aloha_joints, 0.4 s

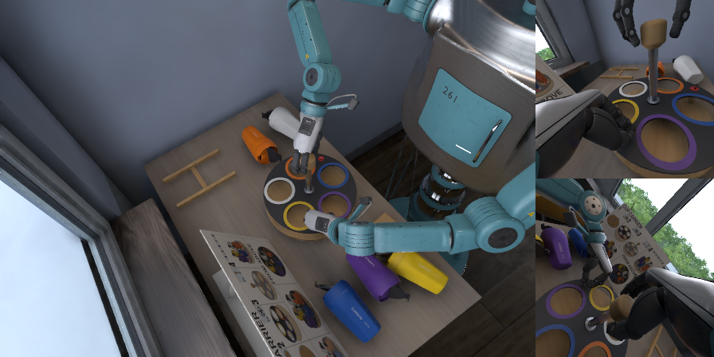R joints 113 50 -126 124 53 -44 66, 446 -172 216, 0 0 -100, 90 43 0, 52, tips 15 14 124, 22 80 126, 4 80 125. L joints 43 0 -39 60 62 -64 -14, 479 -70 82, -37 -34 -87, -66 75 -1, 0, tips 14 -38 123, 21 -48 125, 5 -47 123. Torso joints 420. Base. Camera 768 298 1015, -21 -51 -83, -83 54 -12
[0.758, 0.009, -0.688, 1.046, 1.087, -1.109, -0.238, 0.00, 0.014, -0.038, 0.123, 0.021, -0.048, 0.125, 0.005, -0.047, 0.123, 1.965, 0.880, -2.197, 2.156, 0.918, -0.768, 1.144, 0.54, 0.015, 0.014, 0.124, 0.022, 0.080, 0.126, 0.004, 0.080, 0.125, 0.420, 0.000, 0.000, 0.000]

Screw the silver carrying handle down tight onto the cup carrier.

[0.756, 0.009, -0.689, 1.038, 1.086, -1.109, -0.243, 0.00, 0.014, -0.041, 0.122, 0.022, -0.050, 0.125, 0.004, -0.049, 0.125, 2.022, 0.888, -2.273, 2.080, 1.152, -0.560, 0.731, 0.54, 0.015, 0.014, 0.124, 0.022, 0.081, 0.126, 0.004, 0.081, 0.125, 0.420, 0.000, 0.000, 0.000]
